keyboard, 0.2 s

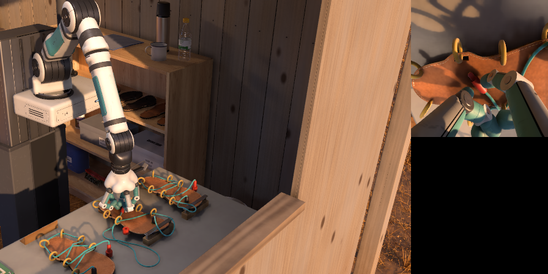R -213 926 1384, 1 100 8, -13 8 -99, 37, tips 0 25 107, 15 -5 147, 16 22 108, -16 22 108, -15 -5 146. Base. Camera 975, 3 43 90, 100 -7 0

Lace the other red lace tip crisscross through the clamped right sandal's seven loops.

> s9 k3 q1 x1 thumb 0 1 -1
